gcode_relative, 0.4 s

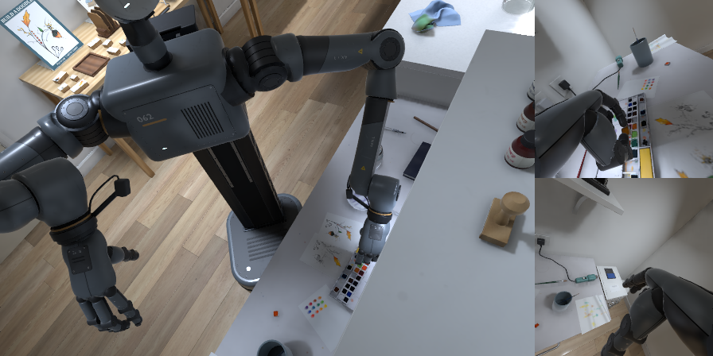R 493 -107 1258, 0 0 -100, 100 0 0, 96, tips 17 -13 122, 29 106 123, 6 107 125, -18 107 121. L 387 352 802, 3 -17 -98, -91 40 -10, 3, tips 17 -31 108, 25 -57 109, 6 -44 70, -13 -41 62. Base. Camera 710 230 1796, -56 -9 -82, 17 96 -22

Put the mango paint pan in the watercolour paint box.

T2 G91 G1 X-10.6 Y17.3 Z-13.6 A-1.0 B-1.8 C-7.8 S0.0
